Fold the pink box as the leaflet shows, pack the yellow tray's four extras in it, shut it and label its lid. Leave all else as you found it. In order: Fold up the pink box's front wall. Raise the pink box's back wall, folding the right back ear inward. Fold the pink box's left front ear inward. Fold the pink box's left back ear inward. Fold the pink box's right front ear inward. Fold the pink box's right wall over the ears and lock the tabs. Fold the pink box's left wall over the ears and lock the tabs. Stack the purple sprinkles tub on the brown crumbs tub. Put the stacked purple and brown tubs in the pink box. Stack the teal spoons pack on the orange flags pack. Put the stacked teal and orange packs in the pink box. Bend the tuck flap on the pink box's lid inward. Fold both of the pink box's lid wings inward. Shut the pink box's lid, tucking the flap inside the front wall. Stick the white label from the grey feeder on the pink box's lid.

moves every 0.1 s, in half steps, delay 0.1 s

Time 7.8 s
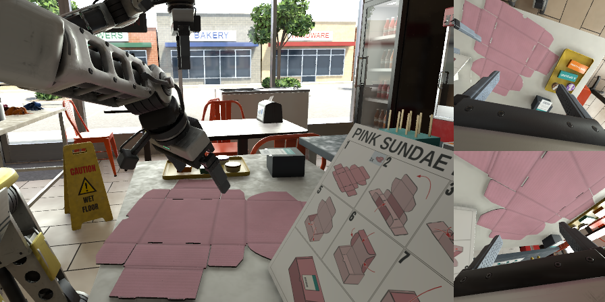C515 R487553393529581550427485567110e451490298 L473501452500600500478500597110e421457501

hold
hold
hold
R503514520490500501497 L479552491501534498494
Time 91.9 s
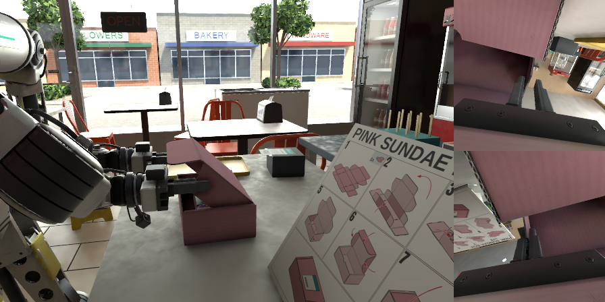C515 R491559402599500516484495599002e453528330 L469558455598504518482500598022e354554479

L496462532516538529500e526416644
L505458526517540531511e549396644
L507460512516538529500e559390619
L509464502515534527500
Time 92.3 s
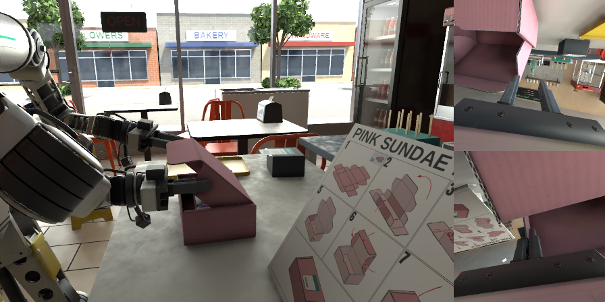C515 R491559402599500516484495599002e453528330 L468550461597524492511487598037e357536508

L508466498514532527500
L507466496514532529509
L510470489514534529500
L511476478514534527500
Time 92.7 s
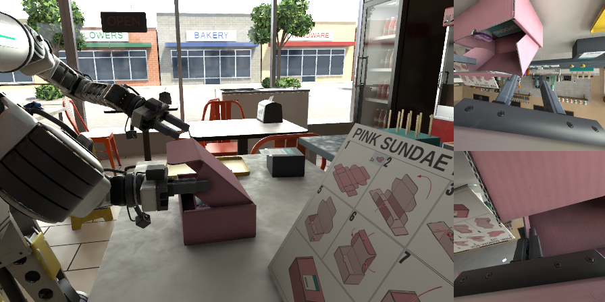C515 R491559402599500516484495599002e453528330 L470542460585546473539481590046e369514524

L513478472514534527500
L512476468514536529509
L518480450518546537500
L523482422525560547500
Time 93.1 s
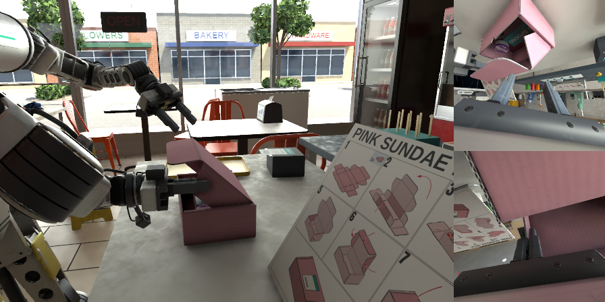C515 R491559402599500516484495599002e453528330 L473537454563566459565483574055e382506526

L523490399525562547500
L521502387521554540500
L520516383517542533500
L520524383515534527500
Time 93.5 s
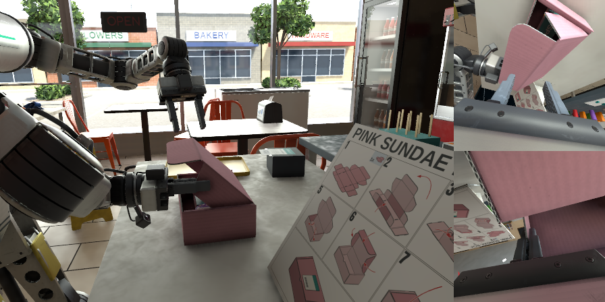C515 R491559402599500516484495599002e453528330 L478537432518587455593500538055e416505510

L519528393512526522500
R502500499500500500518 L517528409508518514500
L512530437503508505500
L507534465502502499500
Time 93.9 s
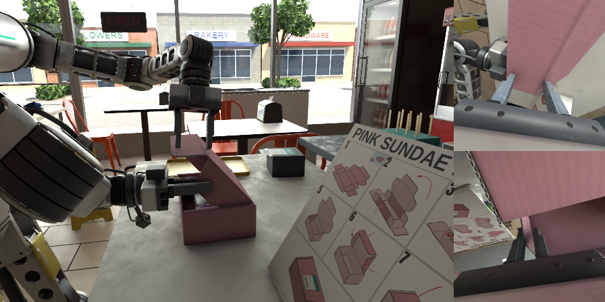C515 R491559402599500516484496599020e453528330 L482543410497592461597512521055e435504486

L505528486
R498500501 L503514495
R476502496499498498500
R445504488499496496500
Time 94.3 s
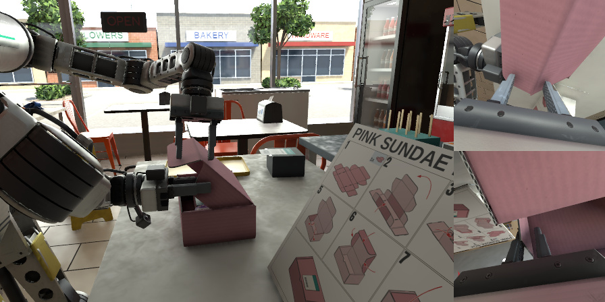C515 R490559401599500516484495599020e453528330 L483547407497592461597512520055e437506481

R446502469497496503500e476514463
R470496450494496510497e480494439
R505494441494498522500e494464425
R532494440491500536492
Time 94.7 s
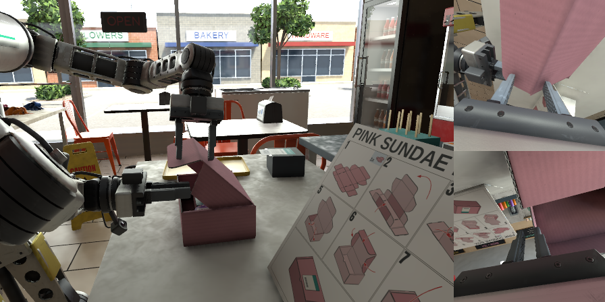C515 R481559393598505519481498598017e449529322 L483547407497592461597511520055e437506481

R549496458489500551500e497440428
R553502482487498561500e492456448
R551504497487498566496e499470471
R549506504487498566500e509480495
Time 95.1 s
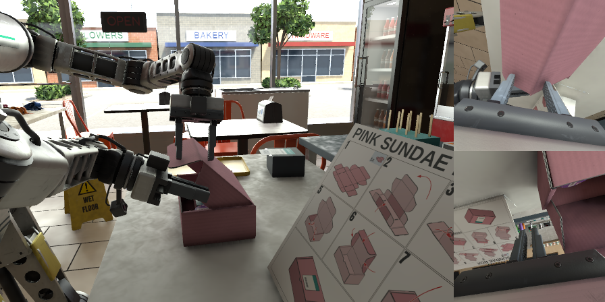C515 R492558386588545517481499598003e449518307 L483547407497592461597511521055e436506481

R549504506487498566495e517490516
R553508513487494568500e524502537
R561514521492490570500e539494560
R562518529498486563500e543486569
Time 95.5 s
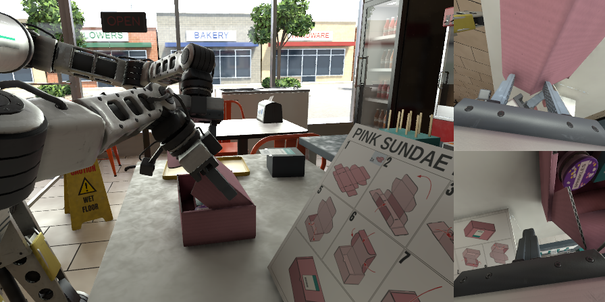C515 R504560388554583513478499598000e452515310 L483547407497592461597511521055e436506481

R559518536503484549500
R557522534507484542500
R548526539513482534500
R535532545520480528500
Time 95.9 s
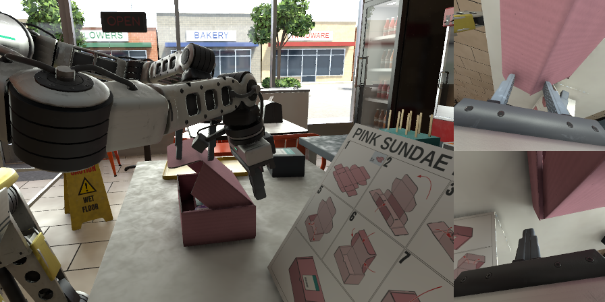C515 R517564396518596521470486594000e461513327 L483547407497592461597512521055e436506481

R527536549523480525500
R511542555529480517500
R491550558537478509500
R478550543528484505500
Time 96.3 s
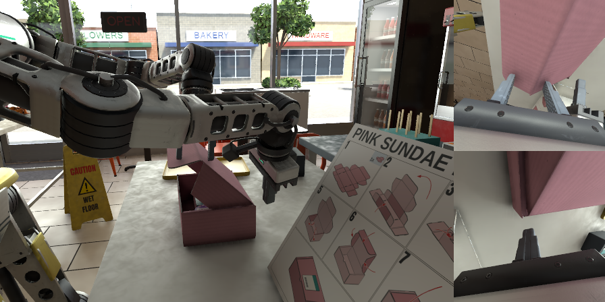C515 R521572408497591542459461583000e463514344 L483547407497592461597512521055e436506481

R474538526513494501500
R480522511
hold
hold
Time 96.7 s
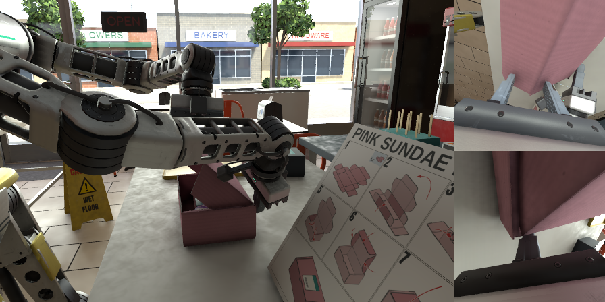C515 R517579413494586550456453576000e460520346 L483547407497592461597512521055e436506481

R499502498
hold
L502508499503500487500
L503520497507502471500e491504519
L506526498506502467500e489504522
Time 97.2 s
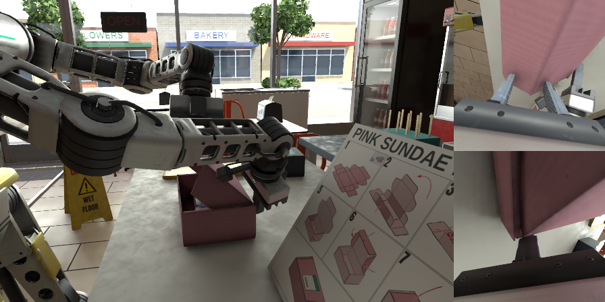C515 R517579413494586550456453576000e460520346 L483548407501593462598508521055e436506482

L510528499503500474500
L513530503502500485500
L516530504502500493500
L513530503503500495500
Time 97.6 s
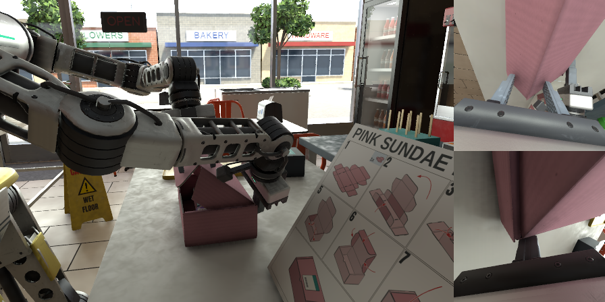C515 R517579413494586550456453576000e460520346 L485553407518592465597489520055e434508485

L509530502502500491500
L502530501502498485500
L499530502504498478500
L492530500506500469500
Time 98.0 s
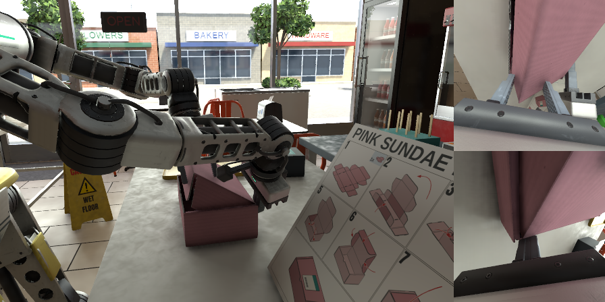C515 R517579413494586550456453576000e460520346 L486559407524591466596482520056e433511486

L487528499507500465510
L485526500503500495500
L485526500493500537500
L489526499489500559500
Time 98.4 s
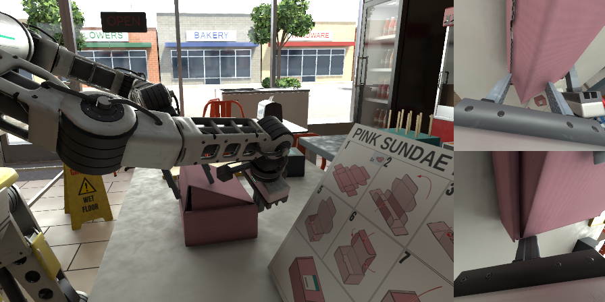C515 R517579413494586550456453576000e460520346 L483564407539587469592466519066e430515488

L493522498490500563500
L495516497492500546500
L498516499494500522500
L498514499
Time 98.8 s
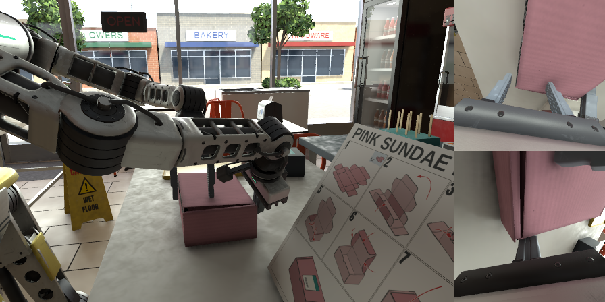C515 R517579413494586550456453576000e460520346 L481569406503593463598505520066e433515482

hold
hold
R509464481 L499480498501498502500
R516428459500498500500 L502454501
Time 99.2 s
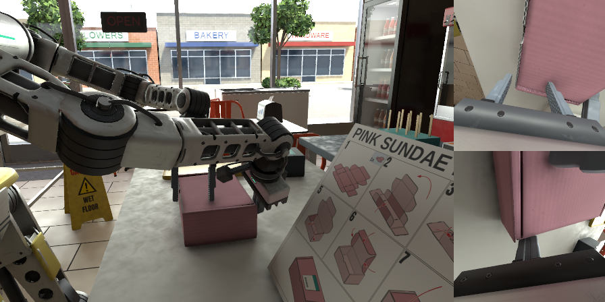C515 R517579413494586550456453576000e460520346 L481570406500592461598508520066e433515481

R516420450 L510446516503496495500
R507436457 L518460537508494485492
R502462475 L532480574516492473500e487472551
R500486492 L543496607521492463494e474474567
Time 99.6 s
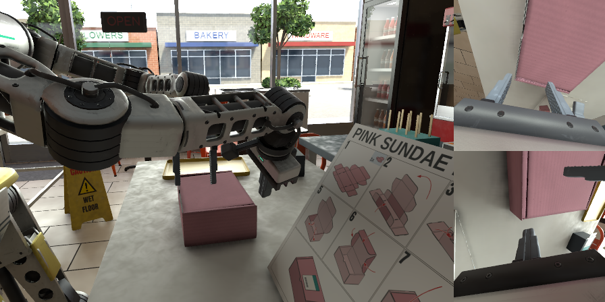C515 R519564403494586550455453576000e462515337 L483561410506593465597503523058e433511485

L548504624524490458500
L548504626524490456494
L550502623525488456500
L548502624525488456494
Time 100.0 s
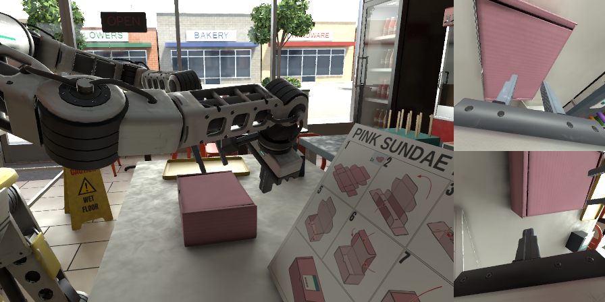C515 R519562402494586550455453576000e462515336 L493560436537591482591469528046e426507500

L548502624525490456500
L546504626526488458494
L546504624525488456500
L546502624525490456494
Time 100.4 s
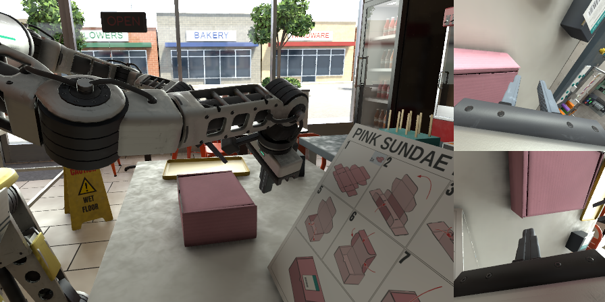C515 R519562402494586550455453576000e462515336 L504561464565576503573436526034e415508510

L546502624525490456500e465522516
L544504625525488456494e472528505
L543506623525488454500e478542494
L539506614522488459500
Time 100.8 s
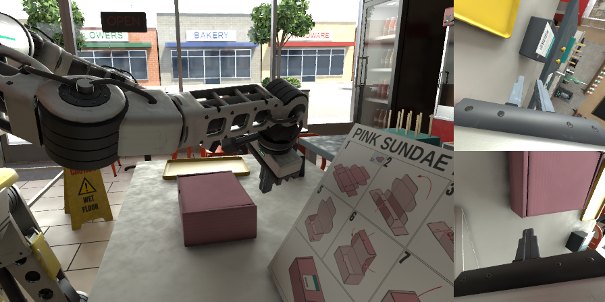C515 R519562402494586550455453576000e462515336 L513562491585548522545412515022e407513513

L520506567514494476500
L506502521506498490500
L502498501
hold
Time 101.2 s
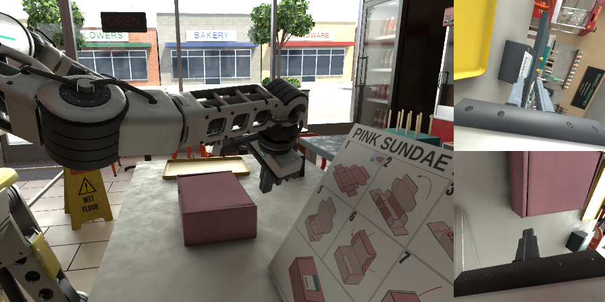C515 R519562402494586550455453576000e462515336 L518563507591527530527404507022e405520511

L504504501499498498500
L515522508504498484500
L524542514509500473500e526544450
L530550513511502470500e540542433
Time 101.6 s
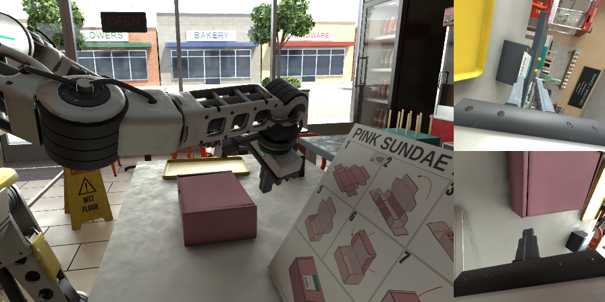C515 R519562402494586550455453576000e462515336 L520565508592522532521402506022e406523508

L536530511507502480500e541530435
L537514509
L534502512
L527502507
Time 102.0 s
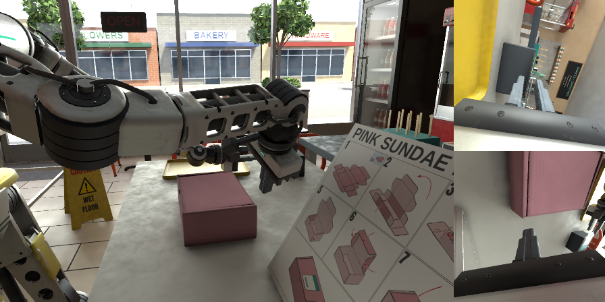C515 R519562402494586550455453576000e462515336 L528572511595507531507400500022e415529495

L514500505
L504500501500500500478
L501500502
hold
